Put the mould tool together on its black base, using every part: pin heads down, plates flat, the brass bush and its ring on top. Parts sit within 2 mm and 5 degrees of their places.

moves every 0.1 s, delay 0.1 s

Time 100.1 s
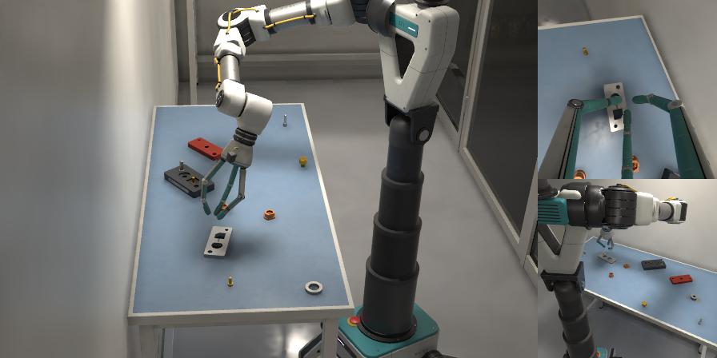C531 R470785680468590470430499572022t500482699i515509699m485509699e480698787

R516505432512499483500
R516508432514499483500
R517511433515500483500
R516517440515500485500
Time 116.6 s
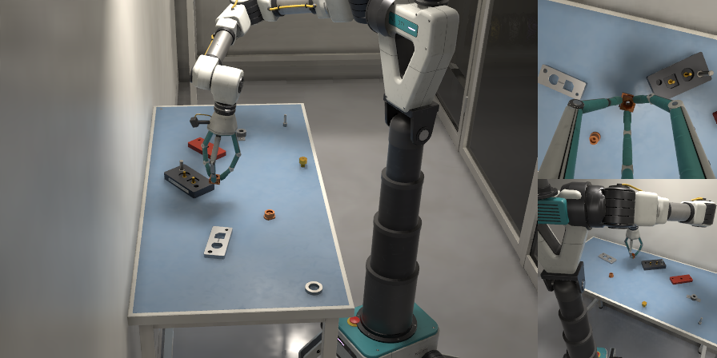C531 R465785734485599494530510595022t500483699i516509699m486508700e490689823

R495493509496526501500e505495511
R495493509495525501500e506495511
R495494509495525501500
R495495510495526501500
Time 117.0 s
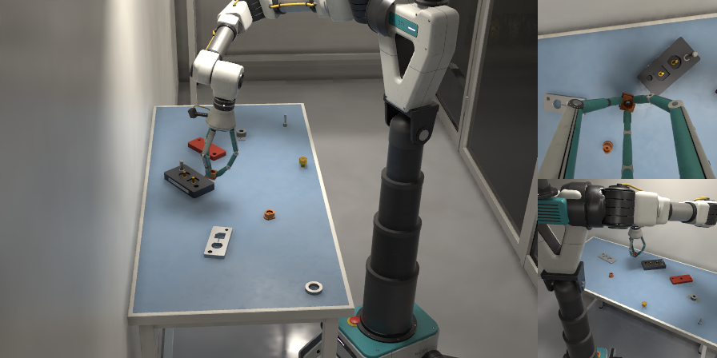C531 R463783738483598494556515581022t500483699i516509699m486508700e491688826

R494496510495526501500
R494496509496526500500
R494497510496526499500
R494497509496526498500i485491494m515493494
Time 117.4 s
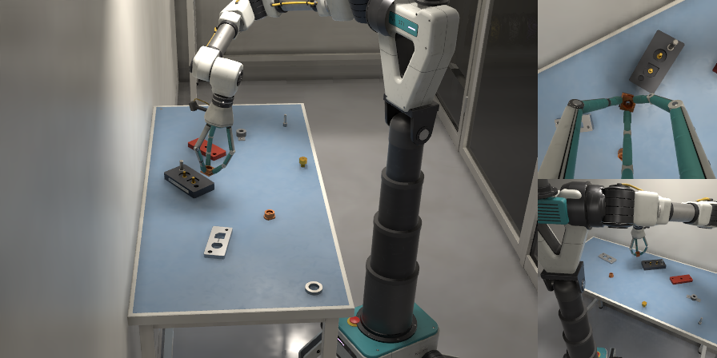C531 R460783741481598494578519560022t500483699i516509699m486508700e493688829

R494497510496525497500
R494498510496525497500
R493498510497525497500
R493499509497526497500
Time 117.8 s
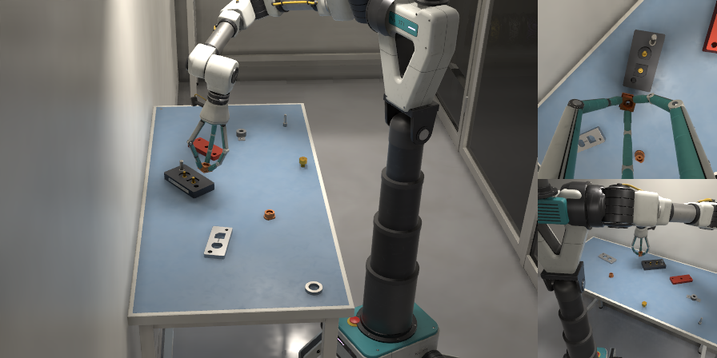C531 R457782745483598495594518530022t500483699i516509699m486509699e494688831

R493500509497526497500
R494500510497526497500
R493501510497526497500
R493501510498526496500
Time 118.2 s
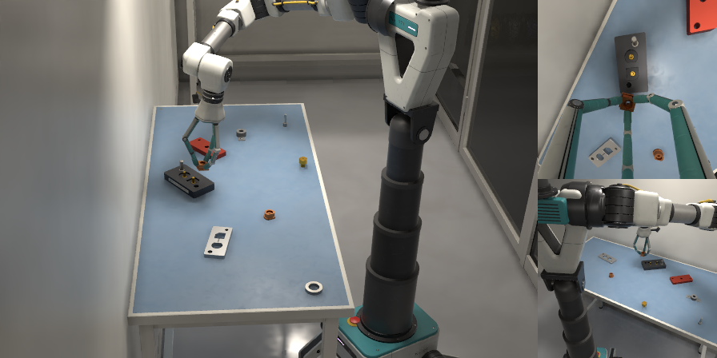C531 R455783748485599497599515503022t500483699i516509699m486509699e495688832

R494502509498526496500e500499501
R493503509498526496500
R493503509498526497500
R494504510498526496500
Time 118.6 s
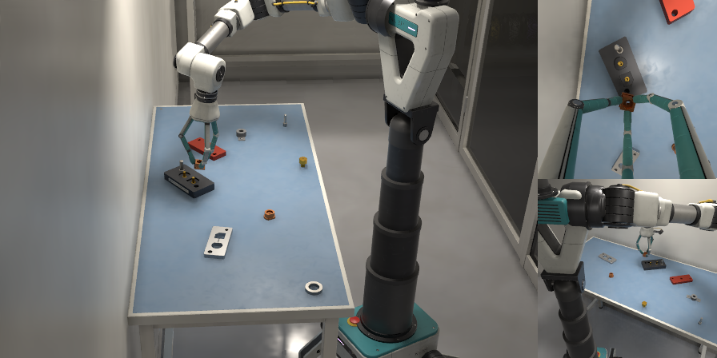C531 R452784751489599498596510473022t500483699i516509699m486509699e495689831

R494505510498525496500
R494506510499525496500
R493507509499525497500
R494508508499526497500i484492494m514492495
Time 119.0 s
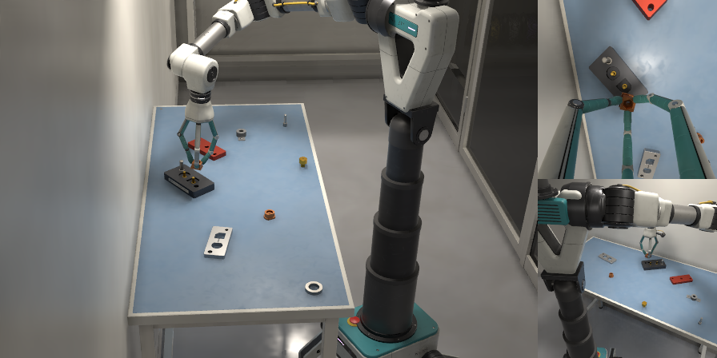C531 R450787755493600499584505446022t500483699i516509699m486509699e495690831

R494510508499526497500
R495512508500526496500
R496513507500526497500
R497514505500525497500
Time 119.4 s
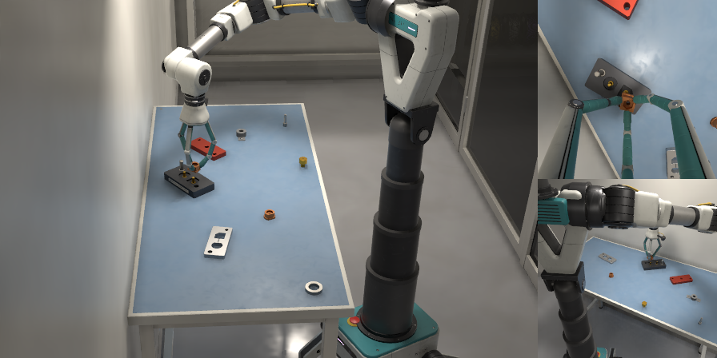C531 R448791758497600500564502423022t500483699i516509699m486508699e495692830

R499515503500523497500
R500510501500516498500
R500505500500509499500
hold
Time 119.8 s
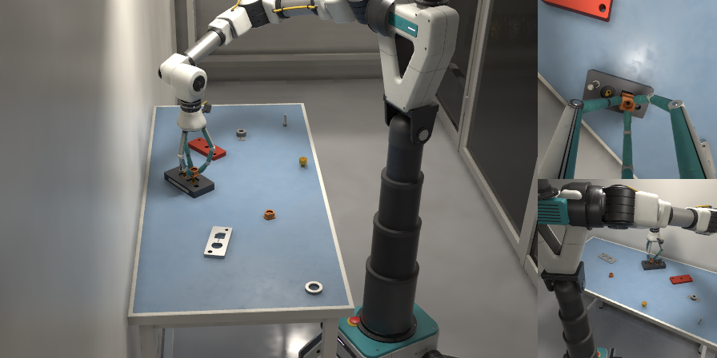C531 R447795759500600500546500411022t500483699i516509699m486508699e495694829

hold
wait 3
R500499499
R500501499
R500503499
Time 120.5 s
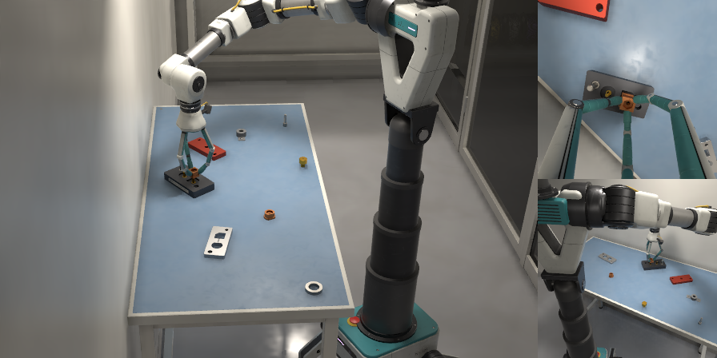C531 R447796759500600500546500411022t500483699i516509699m486508699e494694828

R501503500
R501503500
R501502500
R502502499
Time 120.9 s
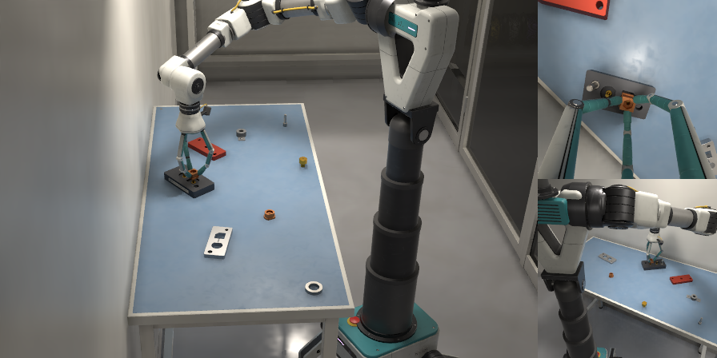C531 R447797759500600500546500411022t500483699i516509699m486508699e494695828

R502502499
R502502499
R501502500t501509497m514493495
R501503500
